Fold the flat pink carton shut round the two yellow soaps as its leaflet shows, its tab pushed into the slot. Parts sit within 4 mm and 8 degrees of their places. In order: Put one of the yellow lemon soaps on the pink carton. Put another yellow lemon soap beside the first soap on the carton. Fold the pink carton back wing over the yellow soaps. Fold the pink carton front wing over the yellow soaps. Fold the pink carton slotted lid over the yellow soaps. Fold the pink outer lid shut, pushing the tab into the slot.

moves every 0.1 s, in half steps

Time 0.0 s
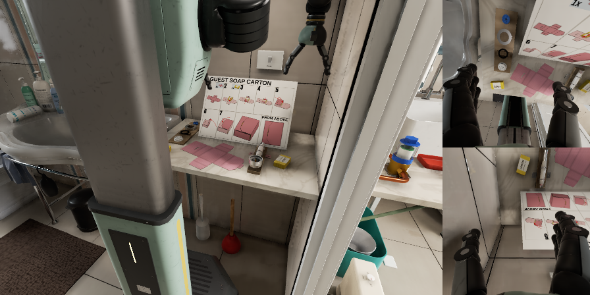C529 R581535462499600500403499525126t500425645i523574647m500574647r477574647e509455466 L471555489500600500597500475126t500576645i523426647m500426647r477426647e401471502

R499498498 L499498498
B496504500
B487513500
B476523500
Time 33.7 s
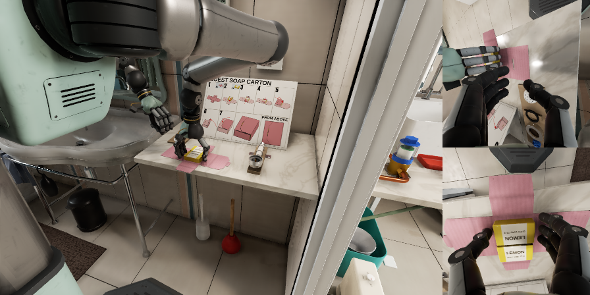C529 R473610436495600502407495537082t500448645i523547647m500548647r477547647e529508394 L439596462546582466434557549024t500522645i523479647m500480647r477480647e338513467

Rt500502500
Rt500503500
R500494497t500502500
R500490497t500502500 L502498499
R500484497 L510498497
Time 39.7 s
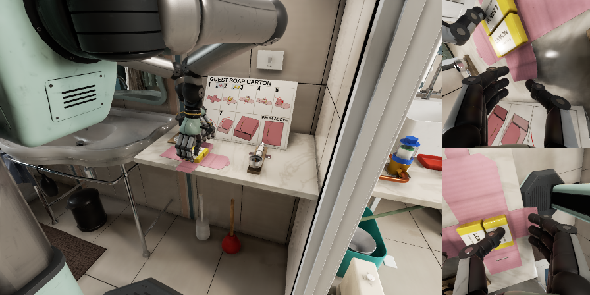C529 R473605428492599486453483414041t500471645i523529646m500529646r477529646e527497397 L484606467541582460456557569028t500526646i523479647m500480647r477480647e391516464

Rt500492501 L491474484t500495499
L492476481t500495499
L492480481t500495499
Rt500492502 L492484481
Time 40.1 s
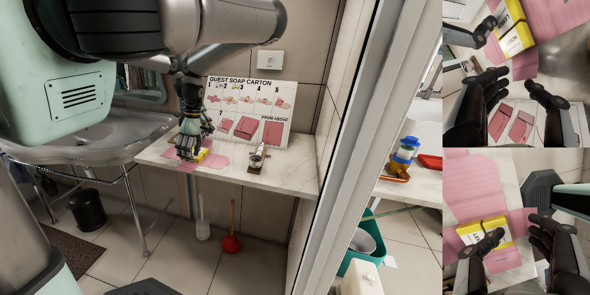C529 R473605428492599485453483414042t500470645i523529646m500529646r477529646e527497397 L482601464541582460456557569025t500523645i523479647m500480647r477480647e387514466

L494488484t500496499
hold
L499498496
Lt500499500
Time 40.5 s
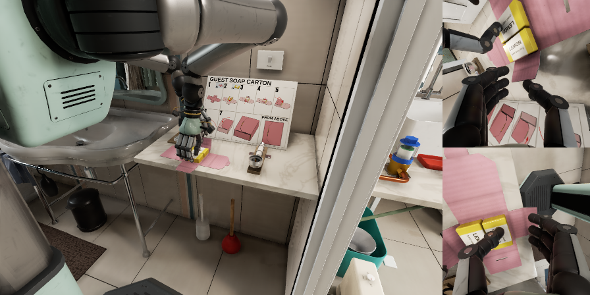C529 R473605428492599486453484414042t500469645i523529646m500529646r477529646e527497397 L482600462541582459455557569023t500520645i523479647m500480647r477480647e386514466

hold
hold
L500496500t500500499
L501494502502502499500t500501500
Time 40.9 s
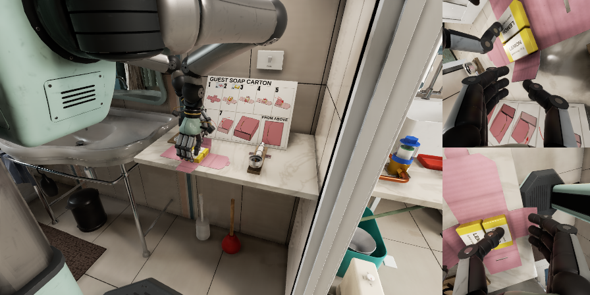C529 R473605428492599486453484414042t500470645i523529646m500529646r477529646e527497397 L482600463541581459456557569023t500521645i523479647m500480647r477480647e386514466

R502504499t500492501 L501494504515520495500
L498494504532542491500m500499500
L496498501543562489500
L492504499549574490500t500501501r500499500
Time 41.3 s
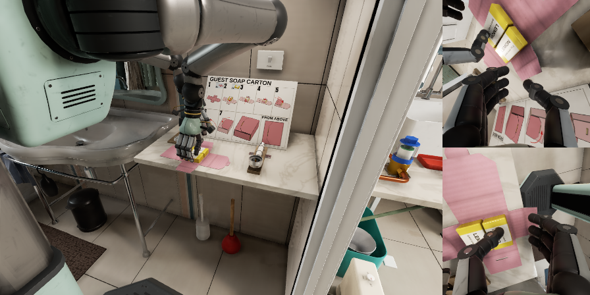C529 R473605428492599485453483413043t500469645i523529646m500529646r477529646e527497397 L482599464535587465481543588025t500521645i523479647m500479647r477480647e390508466

L489512502549582492500e546446487
Rt500494501 L487518503547586494500t500501500e548448482
L485522507546592498500t500501500i500499500
Rt500495501 L485526510543596500500i500500499
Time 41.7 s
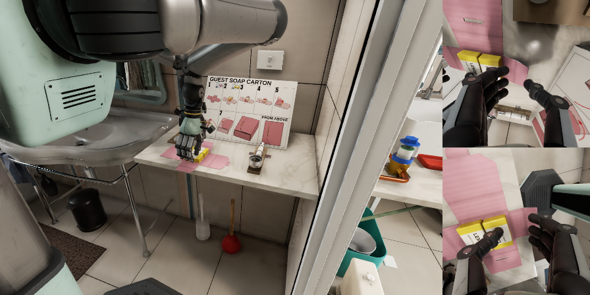C529 R473605428492599486453483413044t500468645i523529646m500529646r477529646e527497397 L479603465520596479543510590026t500522645i523479647m500479647r477479647e399497463

L488524513537598503500t500501500i500499500m500499500r500499500
L489520515532594507500e552500471
Rt500496501 L494510508522564505500e525520486
R499504498 L496504501510526502500e502532499
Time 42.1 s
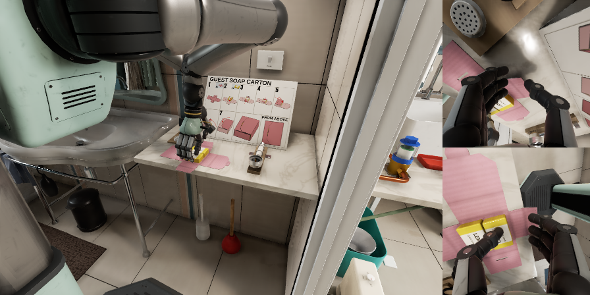C529 R473605428492599486453483413044t500468645i523529646m500529646r477529646e527497397 L477607468508599493588496547028t500523645i523478647m500478647r477478647e408495458

Le494538505
Rt500497501 Le491544505
L499498498500500500500e494542502
L499500498501506502500t500501500e499534496
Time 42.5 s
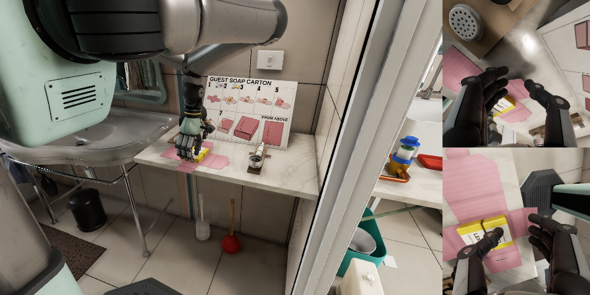C529 R473605428492599486453484414044t500468645i523529646m500529646r477529646e527497397 L477608468507600494589496545028t500523645i523478647m500478647r477478647e406503459

Rt500497501 L495506507509540508500e528514481
Rt500498501 L496510511518570511500
L499506508513554510500
L498500501505520503500e513512491
